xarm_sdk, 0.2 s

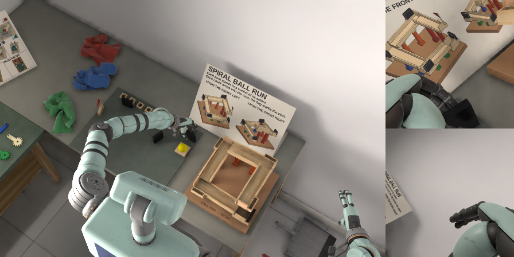R 457 -462 1133, 50 29 -82, 71 41 58, 81, tips 13 -10 103, 18 89 104, 3 90 105. L 599 194 771, -9 -36 -93, -97 24 0, 28, tips 13 -16 105, 17 -58 106, 3 -56 105. Base. Camera -203 -299 2501, 42 25 -87, 53 -85 1
right.set_servo_cartesian([457.3, -462.4, 1133.1, 144.7, 0.0, 120.1])
right.set_gripper_position(850)
right.move_thumb(12.6, -10.4, 103.3)
right.move_index(17.8, 89.1, 104.3)
right.move_middle(3.4, 89.5, 105.2)
left.set_servo_cartesian([598.9, 193.8, 770.8, 179.8, -21.9, -103.8])
left.set_gripper_position(296)
left.move_thumb(12.9, -16.4, 104.8)
left.move_index(17.5, -57.8, 105.6)
left.move_middle(3.2, -56.3, 105.4)
base.move(0.0, 0.0, 0.0)

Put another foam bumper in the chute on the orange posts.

right.set_servo_cartesian([457.2, -462.3, 1133.2, 144.7, 0.0, 120.1])
right.move_thumb(12.6, -10.2, 103.3)
right.move_index(17.8, 89.0, 104.3)
right.move_middle(3.4, 89.4, 105.3)
left.set_gripper_position(201)
left.move_thumb(12.9, -21.4, 104.8)
left.move_index(17.5, -51.9, 105.6)
left.move_middle(3.2, -51.3, 105.4)
base.move(0.1, -0.1, 0.0)
